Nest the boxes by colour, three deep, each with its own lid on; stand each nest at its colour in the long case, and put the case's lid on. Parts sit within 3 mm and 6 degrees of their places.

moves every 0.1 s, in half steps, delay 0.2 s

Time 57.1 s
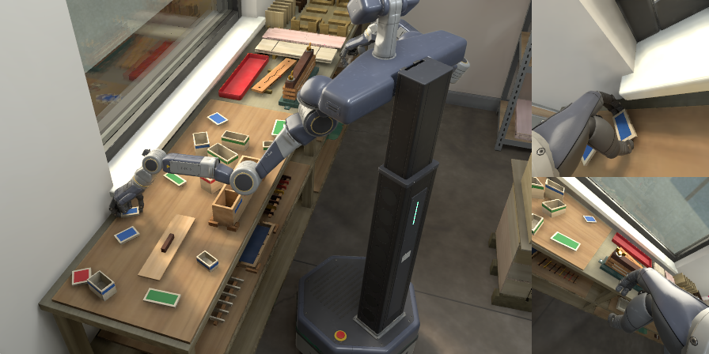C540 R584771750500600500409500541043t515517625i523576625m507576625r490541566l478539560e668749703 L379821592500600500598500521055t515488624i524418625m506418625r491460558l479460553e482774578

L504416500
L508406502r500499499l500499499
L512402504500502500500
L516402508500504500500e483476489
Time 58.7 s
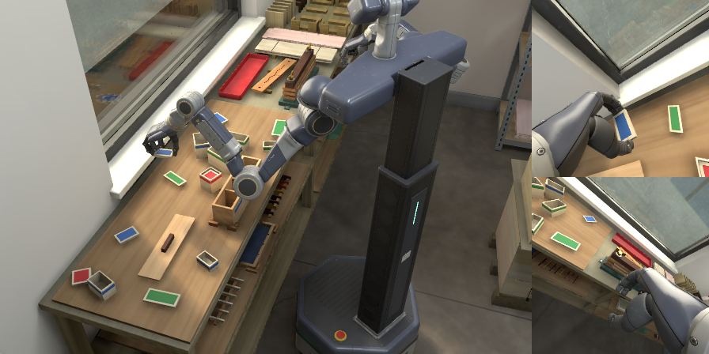C540 R584771750500600500409500541043t515517625i523576625m507576625r490541566l478539560e668749703 L415772611499600500598501480055t515488624i524418625m506418625r490458556l478458551e485777574

L540500522501516498500
L521500511
hold
hold
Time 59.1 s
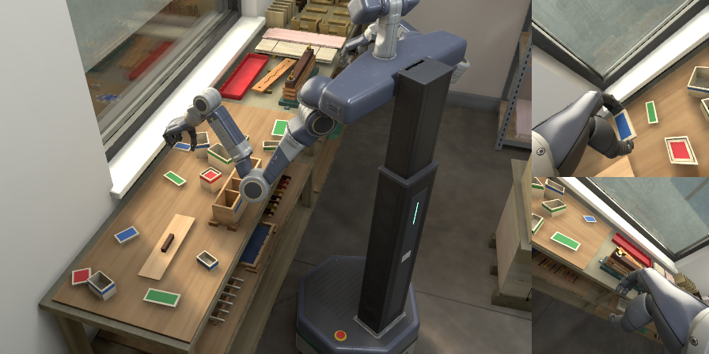C540 R584771750500600500409500541043t515517625i523576625m507576625r490541566l478539560e668749703 L428772619499600500593501464055t515488624i524418625m506418625r490458556l478458551e489780576

hold
hold
B498505503
B495514508
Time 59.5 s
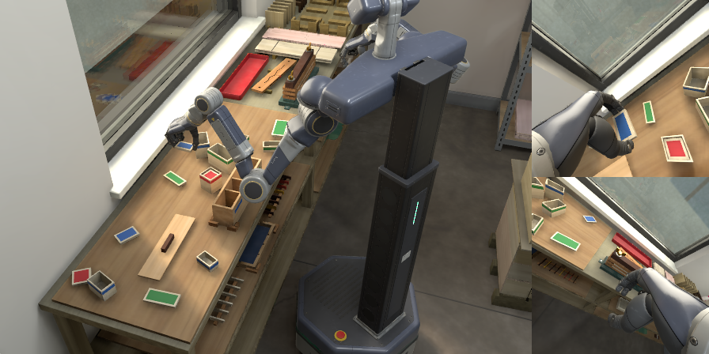C540 R584771750500600500409500541043t515517625i523576625m507576625r490541566l478539560e668749703 L429772619500600500593500464055t515488624i524418625m506418625r490458556l478458551e489781576

B491525514
B488534519
B484542523
B481549527
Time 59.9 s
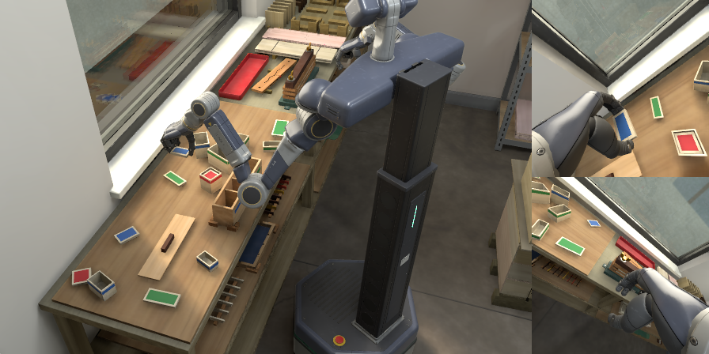C540 R576771743500600499408500538043t515517625i523576625m507576625r490541566l478539560e663749699 L425772608499600500594501466055t515488624i524418625m506418625r490458556l478458551e487781568

B479554531
B478557533
B477560534
B477561535
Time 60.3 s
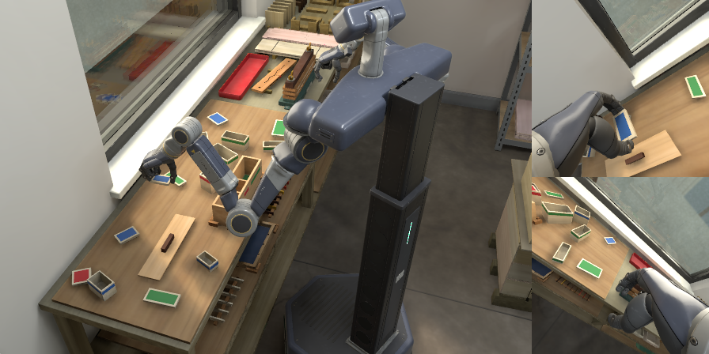C540 R553771719500600500404500530043t515517625i523576625m507576625r490541566l478539560e645749685 L414772571500600500597500475055t515488624i524418625m506418625r490458556l478458551e480781540

B477560534
B477558533
B479554531
B482548528
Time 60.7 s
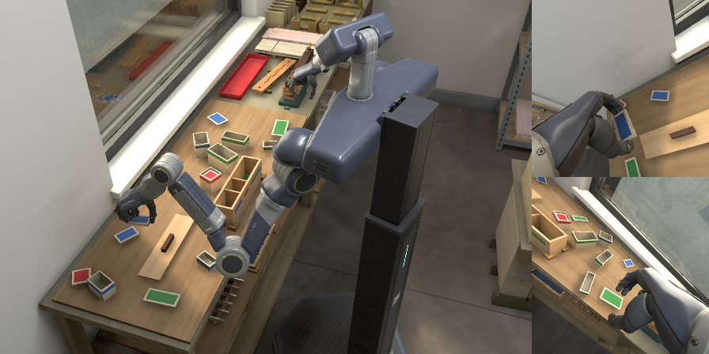C540 R528771689500600500402500519043t515517625i523576625m507576625r490541566l478539560e623749665 L405772527500600500599500485055t515488624i524418625m506418625r490458556l478458551e474781503

B485541523
B487533519
B491524514
B495515508
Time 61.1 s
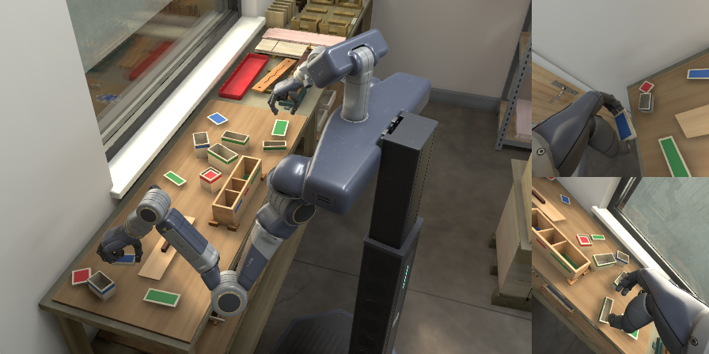C540 R511770664500600500401500511043t515517625i523576625m507576625r490541566l478539560e607749647 L402773492500600501600500493055t515488624i524418625m506418625r490458556l478458551e473781473

hold
hold
hold
hold
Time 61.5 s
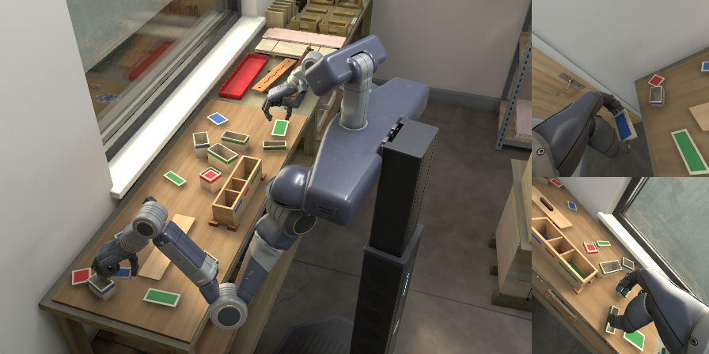C540 R507771658500600500400500509043t515517625i523576625m507576625r490541566l478539560e602749641 L402772484500600500600500496055t515488624i524418625m506418625r490458556l478458551e473781463

hold
hold
hold
hold
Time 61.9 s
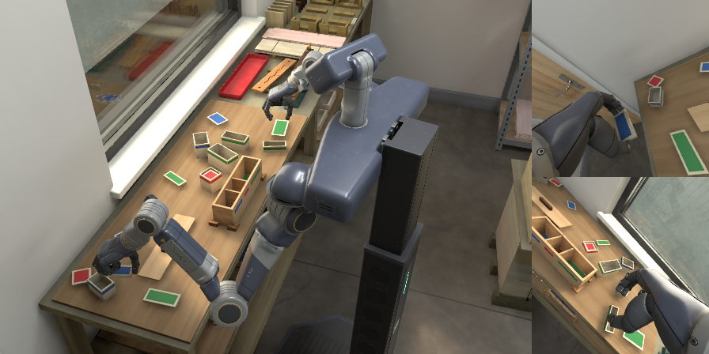C540 R507771658500600500400500509043t515517625i523576625m507576625r490541566l478539560e603749641 L403772485500600500600500496055t515488624i524418625m506418625r490458556l478458551e473781463

hold
L517498515500506500500
L532498530503514499500
L546500546504522497500
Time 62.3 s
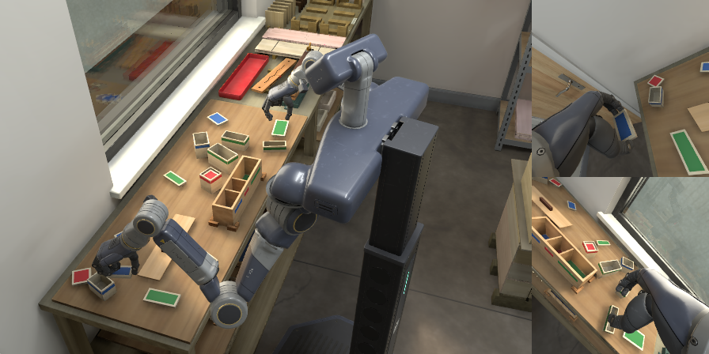C540 R507771658500600500400500509043t515517625i523576625m507576625r490541566l478539560e603749641 L403772485500600500600500495055t515488624i524418625m506418625r490458556l478458551e473781463

L556500557504526496500
L563500565504530496500
L567498567504532496500
L569498568503532495500
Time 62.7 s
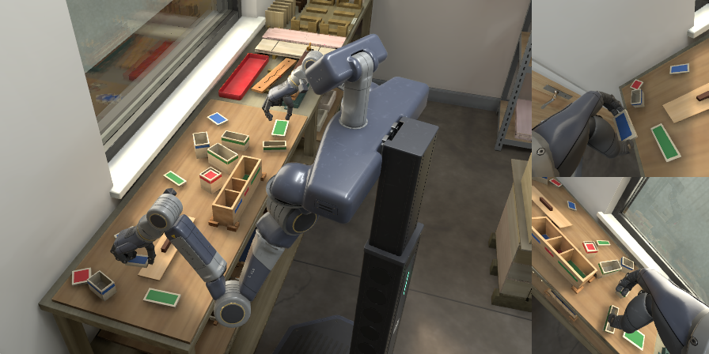C540 R507771658500600500400500509043t515517625i523576625m507576625r490541566l478539560e603749641 L414772496502600503598499478055t515488624i524418625m506418625r490458556l478458551e475783465

L567500567503530495500e502506514
L566506569504530493500e503504504
L564514568504530493500e506500487
L562526565503526495500e513500478
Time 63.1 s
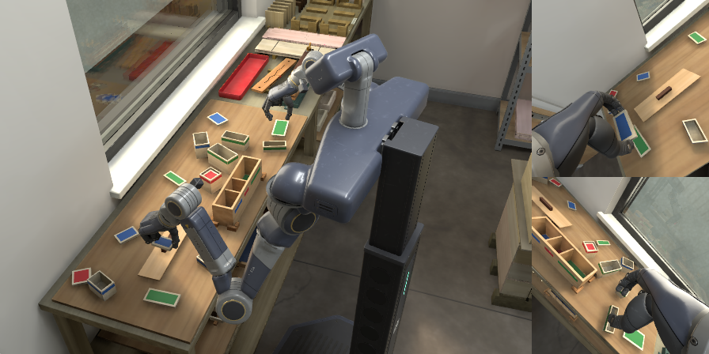C540 R507771658500600500400500509043t515517625i523576625m507576625r490541566l478539560e603749641 L429772512506600504589496455055t515488624i524418625m506418625r490458556l478458551e477785469

L560538559503522495500e527510487
L554554552503518495500t502477497m500511498r500499499e547528508
L546568546502514496500e572540525
L536580536501510498500e595544534
